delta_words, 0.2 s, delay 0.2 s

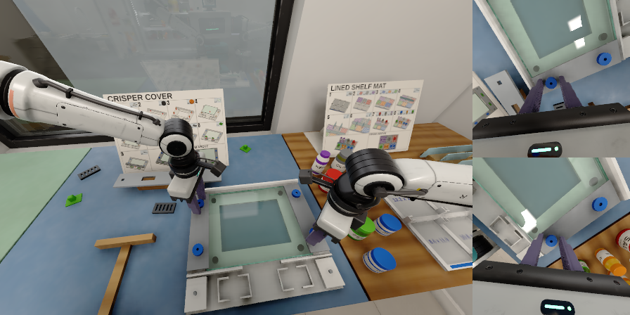R 217 453 160, 1 100 0, 64 0 77, 40. L -116 452 249, 0 100 0, -17 0 -99, 40. Base. Camera 498, 0 71 71, 100 0 0

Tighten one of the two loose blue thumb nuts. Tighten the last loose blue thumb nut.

R close 40 L right 0 close 40
